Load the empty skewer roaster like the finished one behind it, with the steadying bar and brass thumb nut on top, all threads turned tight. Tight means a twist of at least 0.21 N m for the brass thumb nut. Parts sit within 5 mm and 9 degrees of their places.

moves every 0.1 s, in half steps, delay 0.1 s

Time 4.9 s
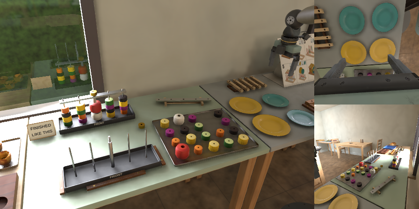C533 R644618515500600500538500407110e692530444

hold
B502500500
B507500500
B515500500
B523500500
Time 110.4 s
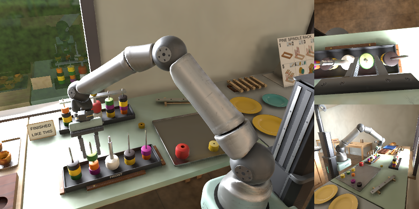C533 R442656410518586453407500463038e508561417

R500518500
R500510500500500500509
hold
hold
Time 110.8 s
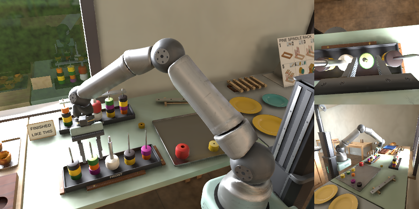C533 R442660410518586453407500463047e507563419

hold
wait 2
R496482508
R492462520
R493440536
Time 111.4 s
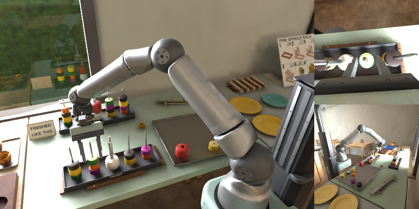C533 R442659411518586453407500463047e507563419

R501428548
R533440555
R569462556
R591482554e562462512
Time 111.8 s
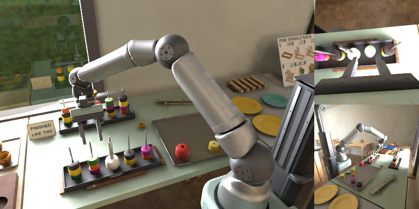C533 R444645420518587453407500463047e512560419

R595494550e562466510
R597502550e558470507
R597506548e554472505
R599508548e552476505
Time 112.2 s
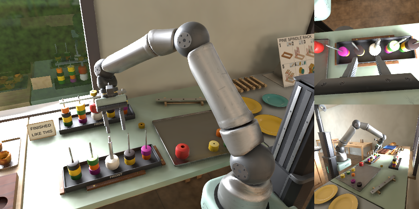C533 R465643432518587453407499464047e525552421

R597508548e550480503
R595508548e546484503
R597510548502500498506e544486503
R597510546
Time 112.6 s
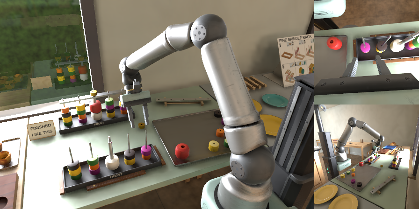C533 R486645442518587453407499464047e537547422

R597510546
R597510548
R597512548
R597512548
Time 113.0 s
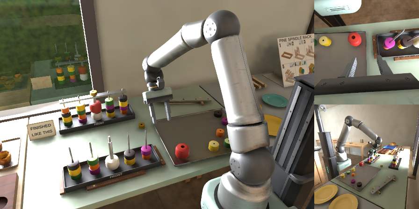C533 R508647453518587454407500464053e545545423

R597512548e538502519
R597512548
R597514548
R595514546500500500500
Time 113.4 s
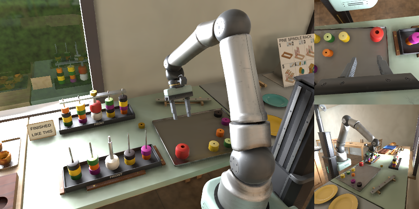C533 R530650463518587454407500464053e553545426

R597514546
R597514546
R597514548e539520527
R595516548e541524529
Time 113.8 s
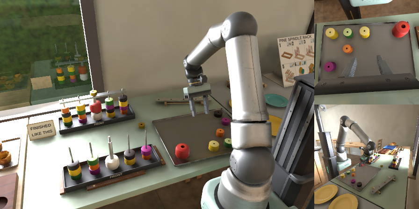C533 R551653474518587453407500464053e560548431

R597518546e537526529
R593518546e535528531
R589520544
R569522532
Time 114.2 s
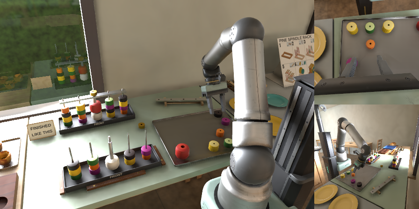C533 R572657484518587453407500464053e569554438

R542518519
R518510510
R506504504
hold
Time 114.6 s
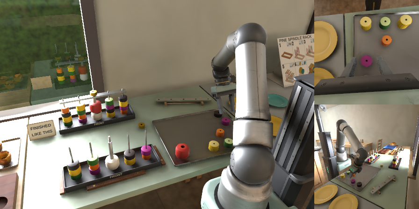C533 R583660489518587453407500464053e573558442

hold
R500518500
R500538500
R502552500
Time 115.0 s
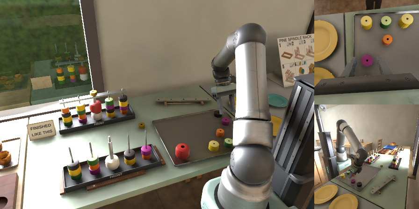C533 R583662489518587454407500464053e573559442

R500552500
R500542500
R500528500
hold
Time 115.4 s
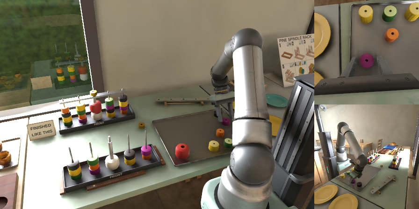C533 R584673489518587454407500464053e573564447

hold
R498500500
hold
R500500500500500500483
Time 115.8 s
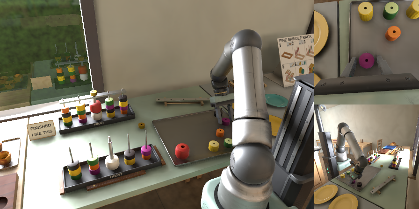C533 R583674489518587454407500464053e573565447

hold
hold
hold
R500496500
R500482500
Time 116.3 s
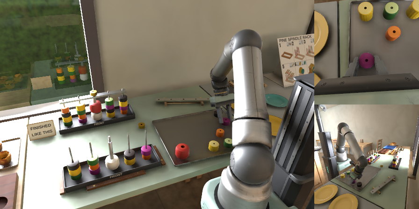C533 R584674489518587454407500464039e573565447

R496464498e506482486
R480446488
R461436475
R439436463
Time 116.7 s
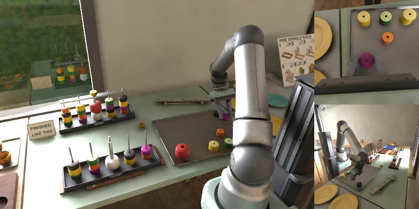C533 R581665487518587454407500464039e573560444

R429444456
R425448454498500500500
R423450454
R423450454
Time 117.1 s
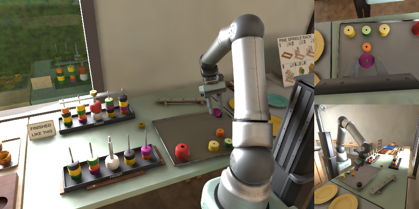C533 R565653478519587454407500463039e566550434

R423450452e481468454
R421454452e483472456
R421458452e481476458
R419460450
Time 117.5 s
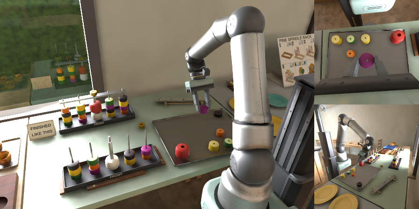C533 R547642467519587454407500463039e561542423

R419462450
R417468450
R415472450
R415476448
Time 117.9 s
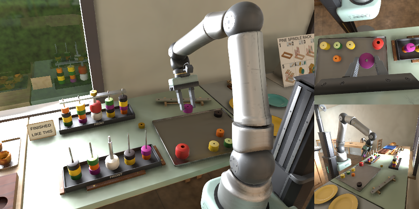C533 R529634456519587454407501463039e556538415

R413480448
R413484448e482498488
R413490448
R413494446
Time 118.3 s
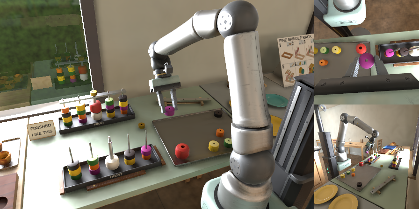C533 R510630444519587454407501463039e551537410

R411498446
R413502446
R413504448
R415506448e466514509
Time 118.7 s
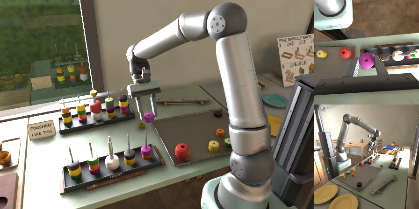C533 R490630432519587453407501463039e544538410

R419510452e466516511
R441514465e470514509
R463514477e480510506
R484510488
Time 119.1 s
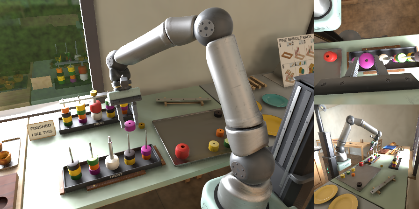C533 R475632423519586453407500463039e536541412

hold
hold
hold
hold
R500504502
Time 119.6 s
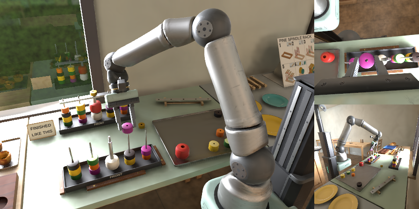C533 R474633422518587453407500464039e535542412

R502510502
R502518502
R500524500
R500532500
